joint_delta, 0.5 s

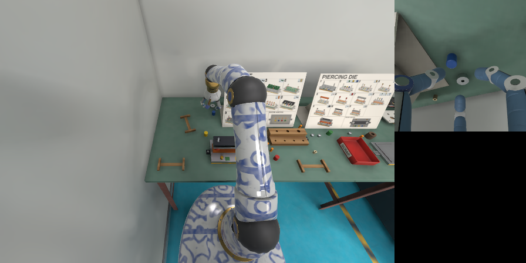R joints -4 46 7 72 -14 49 -25, 690 63 80, 26 -6 -96, 74 66 16, 50, tips 0 -33 146, 29 16 146, -28 16 146. Torso joints 520. Base. Camera 15 151 687, 61 0 -79, 0 -100 0

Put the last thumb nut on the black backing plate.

R523645527255491592369501t500500500i500500500m500500500 B500500500
